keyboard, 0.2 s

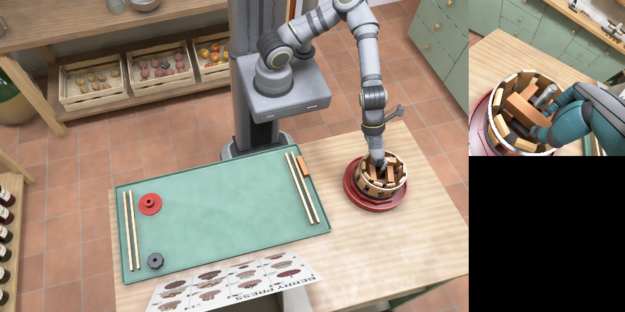R 386 1002 580, 22 97 12, -7 14 -99, 7, tips 15 25 104, 14 50 105, 6 38 53. Base. Camera 1128, -5 85 52, 100 5 0

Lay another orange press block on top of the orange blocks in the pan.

> x7 thumb -2 -3 1 index -1 3 1
